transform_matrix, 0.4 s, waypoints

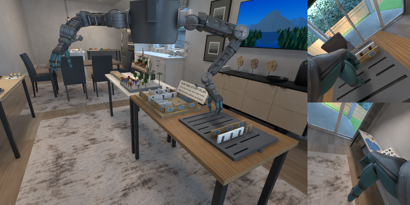R 391 -471 1207, 0 0 -100, 100 -1 0, 96, tips 15 -12 123, 21 106 124, 4 106 125, -13 107 122. L 246 437 943, 3 3 -100, -81 -59 -5, 35, tips 15 -22 124, 23 -71 125, 6 -72 126, -10 -40 66. Base. Camera 1232 196 1366, -92 -14 -37, -16 99 2
right matrix: 0.007 1.000 0.001 0.391 1.000 -0.007 0.002 -0.471 0.002 0.001 -1.000 1.207; gripper: 0.096; thumb: 0.015 -0.012 0.123; index: 0.021 0.106 0.124; middle: 0.004 0.106 0.125; ring: -0.013 0.107 0.122
left matrix: 0.592 -0.805 0.033 0.246 -0.806 -0.591 0.033 0.437 -0.007 -0.046 -0.999 0.943; gripper: 0.035; thumb: 0.015 -0.022 0.124; index: 0.023 -0.071 0.125; middle: 0.006 -0.072 0.126; ring: -0.010 -0.040 0.066
base: 0.000 0.000 0.000

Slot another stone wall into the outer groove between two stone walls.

right matrix: 0.007 1.000 0.001 0.391 1.000 -0.007 0.001 -0.472 0.001 0.001 -1.000 1.207
left matrix: 0.591 -0.805 0.045 0.281 -0.806 -0.591 0.032 0.581 0.000 -0.055 -0.998 0.941; index: 0.024 -0.071 0.126
